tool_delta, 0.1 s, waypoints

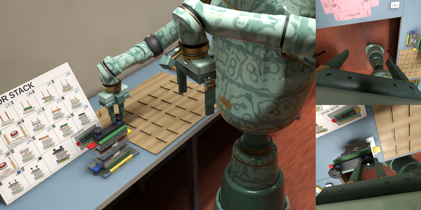R -224 885 1314, 1 100 -1, 73 0 68, 33. L 51 541 860, 0 100 0, -48 0 88, 110. Base. Camera 1068, -4 54 84, 100 8 0

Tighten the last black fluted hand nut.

R501501500499500524490 L500500501500500500500 B500500500
